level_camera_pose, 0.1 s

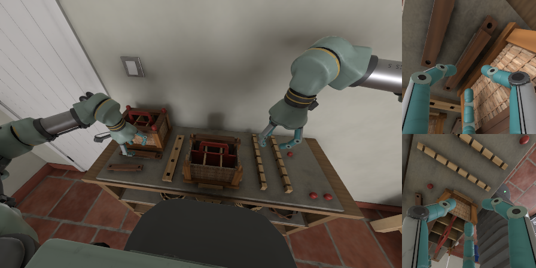R 237 334 297, -1 100 3, -11 2 -99, 51, tips 0 -34 147, 29 17 147, -29 17 147. L -301 480 390, 2 99 17, -82 -8 57, 50, tips 0 33 146, 28 -16 146, -29 -17 147. Base. Camera 568, 0 72 70, 100 0 0
R559583324499600503489502401051t500500500i500500500m500500500 L425620347502599517418492557050t500500500i500500500m500500500 B500500500

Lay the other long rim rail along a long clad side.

R575581317500600501489501401052m500500499 L425623349502598518420491560050
